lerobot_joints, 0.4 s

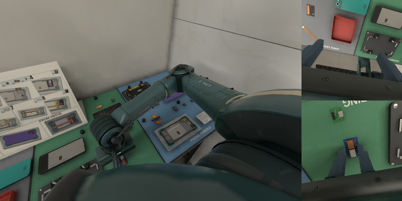R joints 75 21 -96 124 -108 89 103, 284 -30 23, 0 -1 -100, 0 100 -1, 25. L joints 106 72 -78 116 -72 112 -132, 356 326 273, 0 0 -100, 0 -100 0, 110. Torso joints 404. Base. Head -32 45. Camera 98 -43 482, 60 -37 -71, -53 -85 0
{"right_j1.pos": 74.6, "right_j2.pos": 21.3, "right_j3.pos": -96.3, "right_j4.pos": 123.6, "right_j5.pos": -108.4, "right_j6.pos": 88.9, "right_j7.pos": 103.3, "right_grip.pos": 23, "left_j1.pos": 106.0, "left_j2.pos": 72.3, "left_j3.pos": -77.7, "left_j4.pos": 116.4, "left_j5.pos": -72.4, "left_j6.pos": 112.1, "left_j7.pos": -131.9, "left_grip.pos": 100, "t1.pos": 404.0, "forward.pos": 0.0, "left.pos": 0.0, "turn_left.pos": 0.0, "pan.pos": -31.8, "tilt.pos": 44.9}

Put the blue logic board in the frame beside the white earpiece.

{"right_j1.pos": 73.8, "right_j2.pos": 21.5, "right_j3.pos": -97.2, "right_j4.pos": 123.1, "right_j5.pos": -109.7, "right_j6.pos": 88.1, "right_j7.pos": 102.9, "right_grip.pos": 23, "left_j1.pos": 106.0, "left_j2.pos": 72.3, "left_j3.pos": -77.7, "left_j4.pos": 116.4, "left_j5.pos": -72.4, "left_j6.pos": 112.1, "left_j7.pos": -131.8, "left_grip.pos": 100, "t1.pos": 404.0, "forward.pos": 0.0, "left.pos": 0.0, "turn_left.pos": 0.0, "pan.pos": -31.6, "tilt.pos": 44.9}
